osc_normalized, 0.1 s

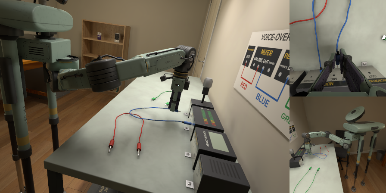R 748 -65 74, 0 1 -100, 34 94 1, 11. Base. Camera 533 -769 381, 10 93 -36, 99 -5 14

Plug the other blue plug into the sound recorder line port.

[-0.039, -0.140, 0.004, 0.003, -0.003, 0.010, 1.00, 0.000, 0.000, 0.000]
